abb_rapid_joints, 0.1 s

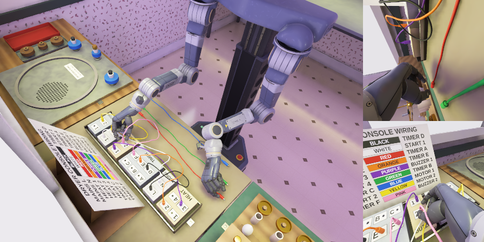R joints -18 20 9 86 -13 -55 67, 623 -108 80, 43 48 -76, 73 -68 -2, 9, tips 15 30 124, 15 64 125, 6 44 72, -10 41 63, -22 40 58. L joints 11 3 -23 93 -58 -66 6, 478 322 34, -1 82 -57, -100 -4 -3, 10, tips 15 -29 124, 15 -65 125, 7 -43 74, -10 -40 66, -21 -39 59. Torso joints 575. Base. Camera 883 437 920, -47 -41 -78, -71 70 7
T_ROB_R: MoveAbsJ [-17.7,20.5,8.6,86.1,-13.0,-55.3,67.4], vmax, fine, tool0;
T_ROB_R: g_MoveTo 8.8;
T_ROB_R: Set_thumb [14.6,29.8,124.0];
T_ROB_R: Set_index [15.1,63.6,125.3];
T_ROB_R: Set_middle [6.0,43.7,71.9];
T_ROB_R: Set_ring [-10.3,41.3,63.0];
T_ROB_R: Set_little [-21.8,39.5,58.2];
T_ROB_L: MoveAbsJ [11.4,2.6,-22.9,92.8,-57.8,-66.3,5.6], vmax, fine, tool0;
T_ROB_L: g_MoveTo 10.2;
T_ROB_L: Set_thumb [14.9,-28.9,124.0];
T_ROB_L: Set_index [15.4,-65.1,125.3];
T_ROB_L: Set_middle [6.5,-43.2,74.4];
T_ROB_L: Set_ring [-9.9,-39.9,66.2];
T_ROB_L: Set_little [-20.9,-39.5,59.4];
Set_torso [574.7];
Set_base [0.0,0.0,0.0];

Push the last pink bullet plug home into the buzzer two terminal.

T_ROB_R: MoveAbsJ [-17.9,22.4,8.2,86.1,-14.5,-59.2,66.6], vmax, fine, tool0;
T_ROB_R: g_MoveTo 8.0;
T_ROB_R: Set_thumb [14.8,30.0,124.0];
T_ROB_R: Set_index [15.0,63.7,125.3];
T_ROB_R: Set_middle [6.1,43.7,74.9];
T_ROB_R: Set_ring [-10.3,41.4,64.9];
T_ROB_R: Set_little [-21.5,39.6,58.3];
T_ROB_L: MoveAbsJ [11.3,2.5,-23.0,92.8,-57.9,-66.3,5.7], vmax, fine, tool0;
T_ROB_L: Set_index [15.7,-65.0,125.4];
T_ROB_L: Set_ring [-10.0,-40.1,65.5];
T_ROB_L: Set_little [-20.7,-39.5,59.6];
